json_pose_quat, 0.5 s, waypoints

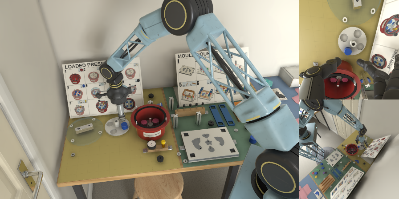R 789 -173 117, 0 -8 -100, 65 -76 6, 45, tips 0 -35 176, 30 126 155, 0 33 178, -30 126 155. Camera 137 536 974, 43 -64 -64, -85 -53 -4
{"arm": {"position": [0.789, -0.173, 0.117], "rotation": [0.039, 0.938, 0.343, -0.014], "gripper": 0.045, "thumb": [0.000, -0.035, 0.176], "index": [0.030, 0.126, 0.155], "middle": [0.000, 0.033, 0.178], "ring": [-0.030, 0.126, 0.155]}}

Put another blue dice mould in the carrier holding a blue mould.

{"arm": {"position": [0.789, -0.172, 0.165], "rotation": [0.037, 0.938, 0.343, -0.016], "index": [0.030, 0.126, 0.156], "ring": [-0.030, 0.126, 0.156]}}
